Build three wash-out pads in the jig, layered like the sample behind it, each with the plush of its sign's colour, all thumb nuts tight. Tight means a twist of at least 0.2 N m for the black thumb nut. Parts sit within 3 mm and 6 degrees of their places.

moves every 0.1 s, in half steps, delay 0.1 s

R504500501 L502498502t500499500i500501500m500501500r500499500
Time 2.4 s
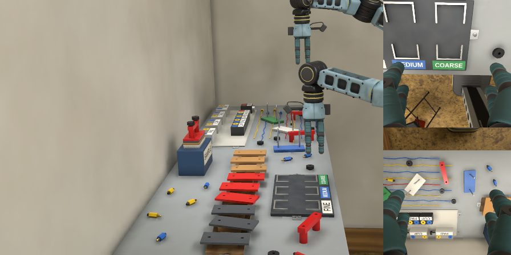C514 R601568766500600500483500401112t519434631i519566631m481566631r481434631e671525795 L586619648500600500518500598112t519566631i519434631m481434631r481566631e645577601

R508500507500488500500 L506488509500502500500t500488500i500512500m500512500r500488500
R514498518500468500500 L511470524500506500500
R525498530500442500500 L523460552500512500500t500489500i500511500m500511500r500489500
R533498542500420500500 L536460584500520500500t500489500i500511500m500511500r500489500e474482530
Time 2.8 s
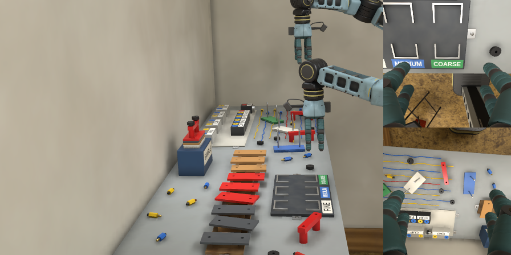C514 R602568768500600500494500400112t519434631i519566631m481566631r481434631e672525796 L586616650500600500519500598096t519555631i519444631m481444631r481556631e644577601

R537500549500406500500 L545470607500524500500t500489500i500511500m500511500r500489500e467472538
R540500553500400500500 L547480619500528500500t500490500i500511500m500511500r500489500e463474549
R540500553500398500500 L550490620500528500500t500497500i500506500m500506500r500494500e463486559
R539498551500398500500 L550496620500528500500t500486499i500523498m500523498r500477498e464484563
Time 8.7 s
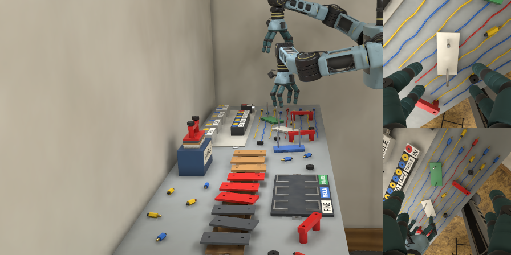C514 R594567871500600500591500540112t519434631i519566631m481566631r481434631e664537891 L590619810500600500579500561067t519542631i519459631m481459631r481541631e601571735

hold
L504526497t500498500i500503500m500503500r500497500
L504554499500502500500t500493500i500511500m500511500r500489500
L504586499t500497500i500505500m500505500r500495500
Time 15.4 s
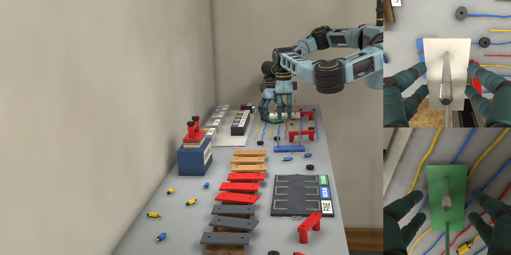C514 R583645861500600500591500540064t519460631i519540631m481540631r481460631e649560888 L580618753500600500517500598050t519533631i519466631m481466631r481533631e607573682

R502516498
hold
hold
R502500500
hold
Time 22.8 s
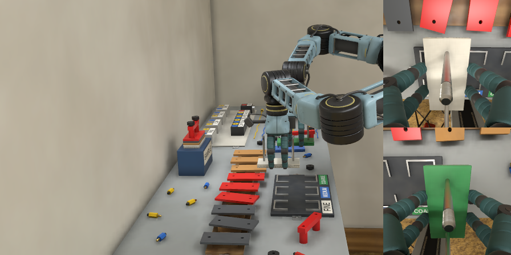C514 R574620664500600500518500598050t519468631i519534631m481534631r481467631e610547730 L552618607500600500518500598050t519533631i519466631m481466631r481533631e578573536

B500526500
B500520500
B500514500
hold
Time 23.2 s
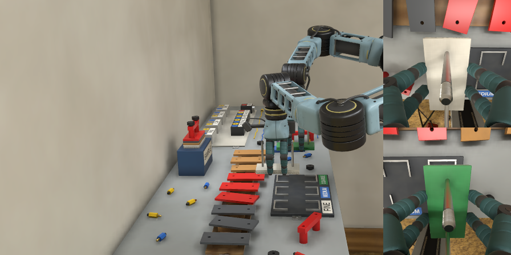C514 R572620653500600500518500598050t519468631i519534631m481534631r481467631e608547719 L550618596500600500518500598050t519533631i519466631m481466631r481533631e575573525

hold
hold
hold
hold
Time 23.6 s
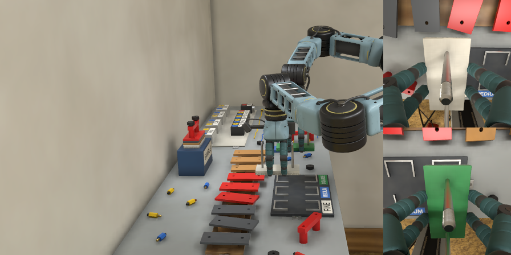C514 R572620652500600500518500598050t519468631i519534631m481534631r481467631e608547717 L549618595500600500518500598050t519533631i519466631m481466631r481533631e575573523

hold
hold
hold
hold
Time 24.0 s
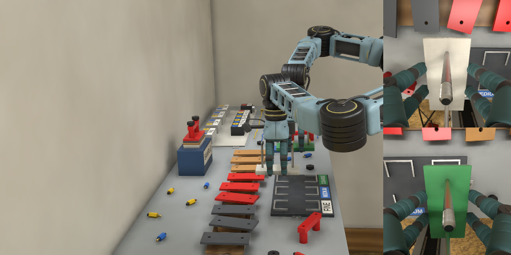C514 R572620652500600500518500598050t519468631i519534631m481534631r481467631e608547717 L549618595500600500518500598050t519533631i519466631m481466631r481533631e575573523

R506524499
R507550494500498500500
R507578494
R504590497
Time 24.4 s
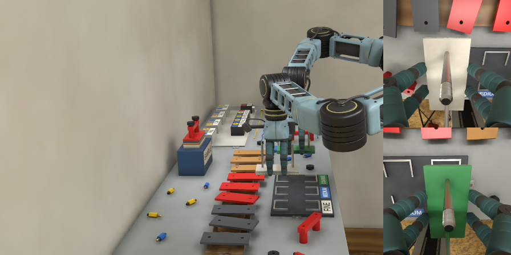C514 R572623652500600500518500598050t519468631i519534631m481534631r481467631e607549717 L550618595500600500518500598050t519533631i519466631m481466631r481533631e575573523

R504588499
R504574499
R504544499
R504520501
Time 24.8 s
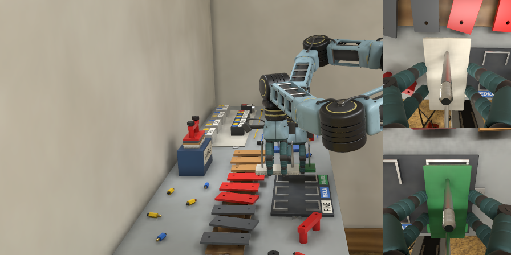C514 R573638651500600500517500598050t519468631i519534631m481534631r481467631e605556715 L549618595500600500518500598050t519533631i519466631m481466631r481533631e575573523

hold
hold
hold
R500506500 Lt500489498
R500516500
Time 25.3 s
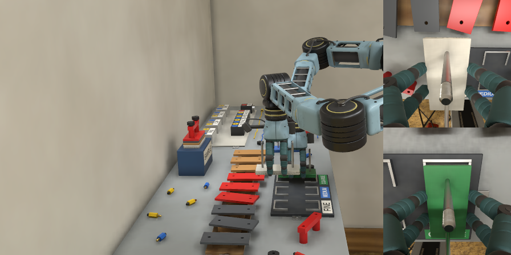C514 R573641651500600500517500598050t519468631i519534631m481534631r481467631e604557715 L549618595500600500518500598050t519533631i519466631m481466631r481533631e575573523

R502520500
R502518500
R502512500
hold
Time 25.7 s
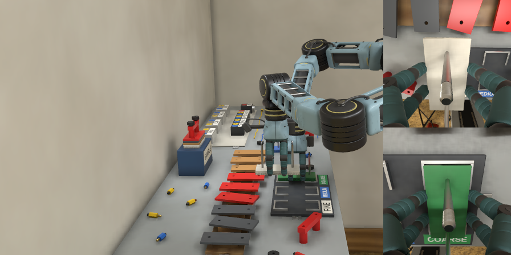C514 R573644651500600500517500598050t519468631i519534631m481534631r481467631e604559714 L549618595500600500518500598050t519533631i519466631m481466631r481533631e575573523

hold
hold
Rt500509499i500484497m500484497r500515497 L519522504
Rt500503499i500495499m500495499r500505499 L540550508
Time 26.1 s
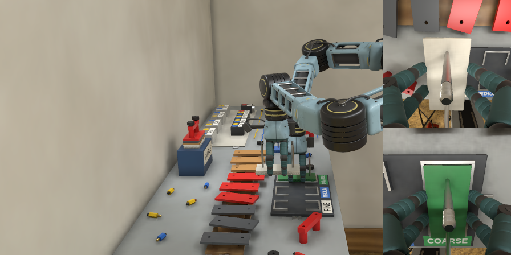C514 R573645651500600500518500598050t519468631i519534631m481534631r481467631e604559714 L550618595500600500518500598050t519533631i519466631m481466631r481533631e575573523

Rt500499500i500501500m500501500r500499500 L561582510
R502498502t500497500i500503500m500503500r500497500 L568598512
R502482502t500495500i500505500m500505500r500495500 L557598510
R502458502t500493500i500506500m500506500r500493500e505474505 L539584508
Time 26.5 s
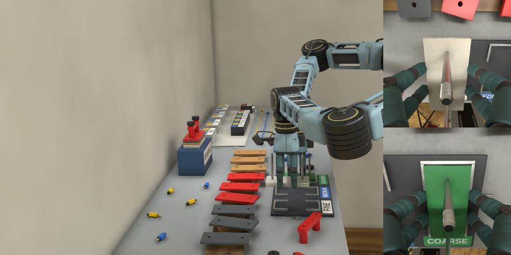C514 R573645651500600500518500598054t519466630i519536631m481536631r481466631e604559714 L558630596500600500518500598050t519533631i519466631m481466631r481533631e577578522

R502428502m500504500 L521552504
R505406503500498500500t500497500i500502500m500502500r500497500
R506394509500496500500
R505396515500492500500
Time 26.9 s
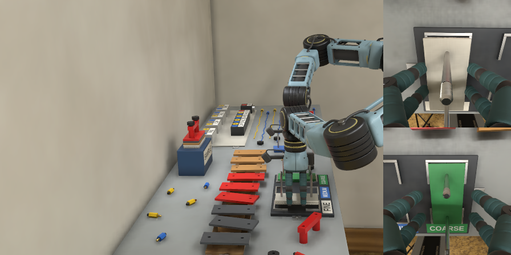C514 R573635651499600500517500599065t519459631i519541631m481540631r481460631e605554716 L562641597500600500518500598050t519533631i519466631m481466631r481533631e579583522

R507416523500490500500 L502498500
R508442527500488498500
R506468521
hold
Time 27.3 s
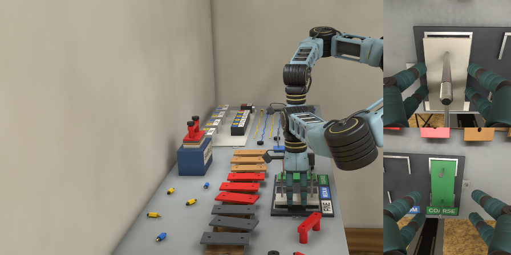C514 R573619655499600500512501599065t519459631i519541631m481540631r481460631e611548720 L563641597500600500518500598050t519533631i519466631m481466631r481533631e579583522

R503496504502498500500
hold
hold
hold
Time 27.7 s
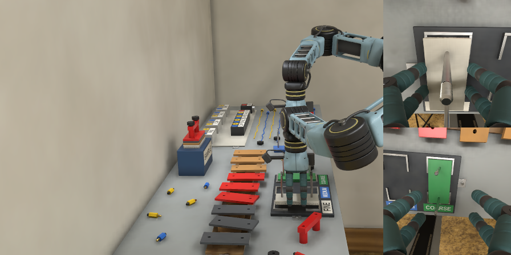C514 R574618656500600500510500600065t519459630i519541631m481540631r481460631e612547721 L562641597500600500518500598050t519533631i519466631m481466631r481533631e579583522

hold
L502498502
hold
L502498502
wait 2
L502508502
L502518502
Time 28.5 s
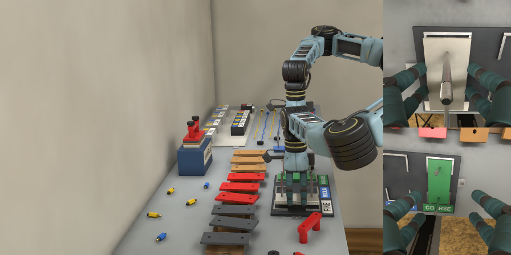C514 R574618656500600500510500600065t519459631i519541631m481540631r481460631e612547721 L563641597500600500518500598050t519533631i519466631m481466631r481533631e579583523

L502524502
L502520502
hold
L502504500
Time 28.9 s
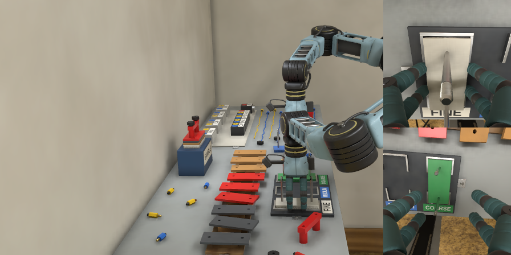C514 R574618656500600500510500600065t519459631i519541631m481540631r481460631e612547721 L563645598500600500518500598050t519533631i519466631m481466631r481533631e579584523

hold
hold
R504500528t500499500i500501500m500502500r500498500 Lt500494499i500511498m500511498r500490498
R506500560 Lt500499500i500499500m500499500r500499500
R512498598e571508555 Lt500502500i500498500m500498500r500502500
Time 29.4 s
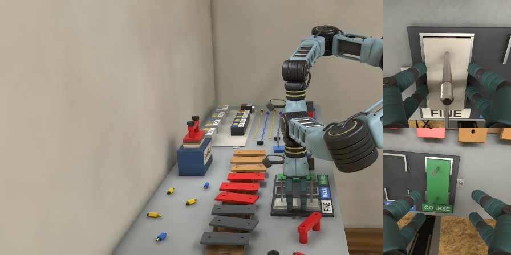C514 R574618658500600500510500600066t519459631i519541631m481541631r481459631e612547721 L562645598500600500518500598051t519534631i519466631m481466631r481534631e579585523

R515498620e591512563 L502498502t500504500i500496500m500496500r500504500
R515498632500500500500e600514559 L502478498t500506500i500494500m500494500r500506500
R516500636e600518549 L501450494t500506500i500494500m500494500r500506500
R517500638 L498418482t500503500i500496500r500504500
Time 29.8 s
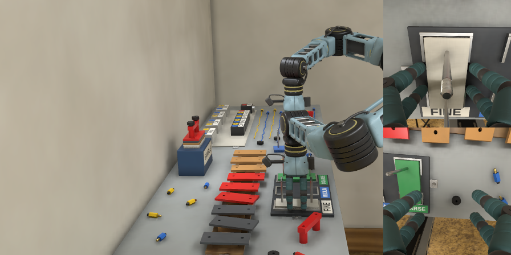C514 R576618679499600499510501600067t519459631i519541631m481542631r481458631e627549732 L563643598500600500518500598060t519538631i519462631m481462631r481538631e579584523

R516500636 L495398468i500499500m500499500
R515500638 L493396446
R515500638 L489406427
R515500638 L484428405
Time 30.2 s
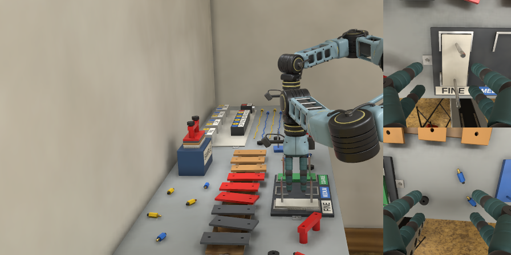C514 R578618703499600499510501600067t519459631i519541631m481542631r481458631e644554738 L561627592500600500518500598065t519540631i519459631m481459631r481540631e579578518

R516500636 L481448390
R516502636 L479470380
R515506632 L478486376
R512512614 L478496374
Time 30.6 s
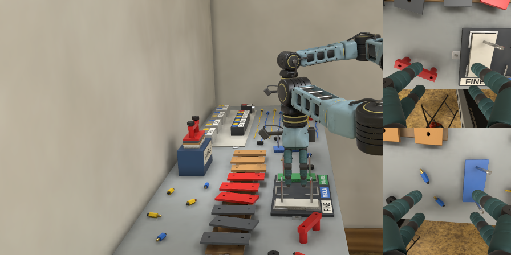C514 R581618726500600499510501600067t519459631i519541631m481542631r481458631e656558739 L558618573500600501518499598065t519540631i519459631m481459631r481540631e588571505

R508516588 L478498374
R505512552 L478498376
R503506524 L479500380
L482500395
